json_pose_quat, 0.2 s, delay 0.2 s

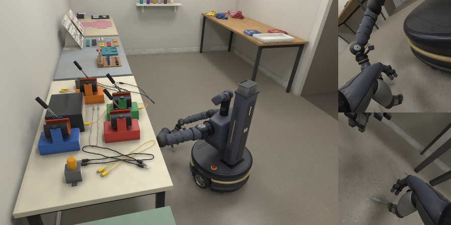R 530 105 107, -10 2 -99, 25 97 0, 28, tips 15 25 124, 24 69 126, 6 68 125, -10 41 66, -21 39 60. L 374 220 219, -11 -2 -99, -18 98 0, 49, tips 15 -15 124, 24 -79 125, 7 -79 125, -10 -40 66, -22 -39 59. Base. Camera -997 1495 1711, 65 -56 -52, -64 -77 4
{"right": {"position": [0.530, 0.105, 0.107], "rotation": [0.053, -0.125, -0.991, -0.005], "gripper": 0.028, "thumb": [0.015, 0.025, 0.124], "index": [0.024, 0.069, 0.126], "middle": [0.006, 0.068, 0.125], "ring": [-0.010, 0.041, 0.066], "little": [-0.021, 0.039, 0.060]}, "left": {"position": [0.374, 0.220, 0.219], "rotation": [0.054, 0.092, -0.994, 0.006], "gripper": 0.049, "thumb": [0.015, -0.015, 0.124], "index": [0.024, -0.079, 0.125], "middle": [0.007, -0.079, 0.125], "ring": [-0.010, -0.040, 0.066], "little": [-0.022, -0.039, 0.059]}, "base": [0.000, 0.000, 0.000]}

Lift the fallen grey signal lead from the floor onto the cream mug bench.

{"right": {"position": [0.513, 0.111, 0.066], "rotation": [0.052, -0.063, -0.996, -0.027], "middle": [0.006, 0.069, 0.125], "ring": [-0.010, 0.041, 0.065], "little": [-0.021, 0.039, 0.059]}, "left": {"little": [-0.021, -0.039, 0.059]}}
